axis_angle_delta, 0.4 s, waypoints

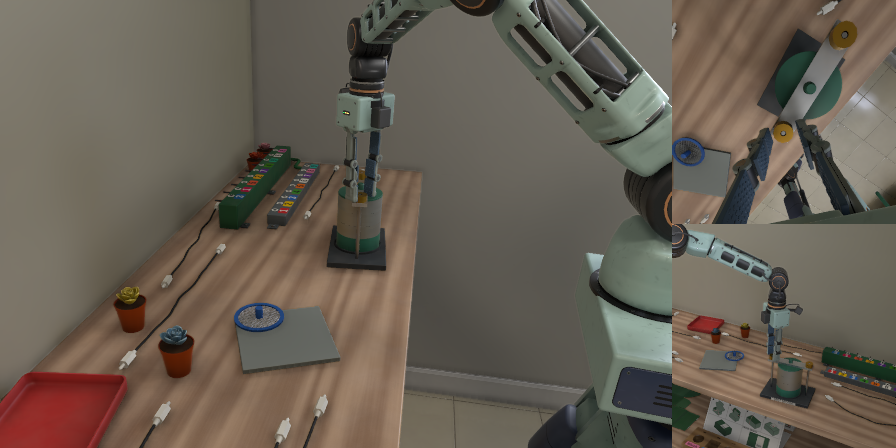R 492 -266 1021, 0 1 -100, -53 -85 -1, 37. Base. Camera 267 733 1391, 24 -88 -40, -96 -28 3

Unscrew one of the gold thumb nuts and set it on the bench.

position: 0.1 0.0 -0.1; rotation: -0.10 -0.01 -1.00 4.9; gripper: 1.8
base: 0.0 0.0 0.0
